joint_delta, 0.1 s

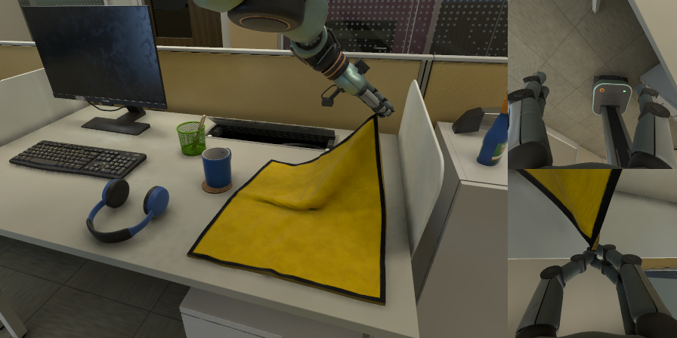R joints -16 74 51 33 -67 11, 189 -919 993, -38 -67 -64, 87 -49 0, 0, tips 0 -7 145, 12 6 147, -12 3 146. L joints 25 0 81 0 -106 90, 544 237 902, 0 0 -100, 0 -100 0, 126, tips 0 75 145, 12 -74 147, -12 -74 147. Torso joints 807. Camera -318 -329 1272, 77 -37 -52, -45 -89 -3

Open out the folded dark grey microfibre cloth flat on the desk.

R499500500501500500500t500524485i500478488m500479488
